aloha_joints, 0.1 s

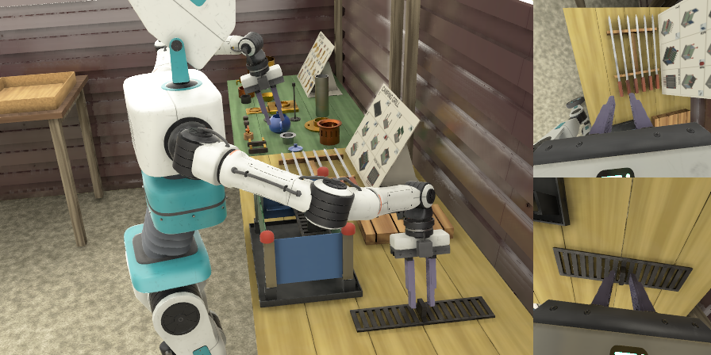R joints 74 47 -92 73 -108 84 -49, 517 -409 38, -6 -26 -96, 98 -21 0, 34. L joints 136 77 -122 124 -85 85 124, 406 341 273, 24 0 -97, 95 -20 24, 34. Torso joints 393. Base. Camera -123 -1408 920, 24 87 -43, 95 -29 -6
[2.370, 1.336, -2.137, 2.167, -1.485, 1.483, 2.162, 0.26, 1.289, 0.822, -1.607, 1.269, -1.891, 1.458, -0.855, 0.26, 0.393, 0.000, 0.000, 0.000]

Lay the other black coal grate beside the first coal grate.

[2.370, 1.337, -2.137, 2.168, -1.485, 1.483, 2.162, 0.26, 1.269, 0.813, -1.612, 1.251, -1.899, 1.432, -0.856, 0.26, 0.394, 0.000, 0.000, 0.000]
